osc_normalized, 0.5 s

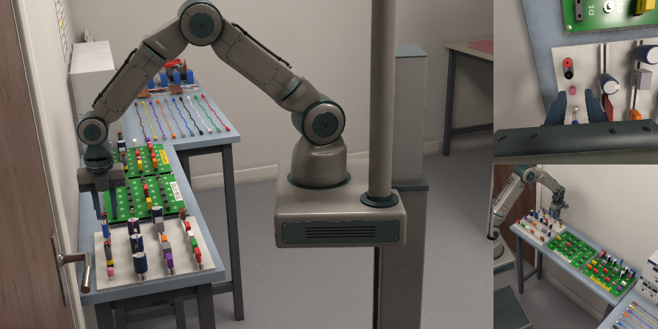R 591 136 89, 0 0 -100, -95 -32 0, 28. Base. Camera 104 1454 725, 9 -93 -36, -100 -7 -6

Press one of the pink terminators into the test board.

[0.012, 0.054, -0.157, 0.000, 0.000, 0.000, 0.49, 0.000, 0.000, 0.000]
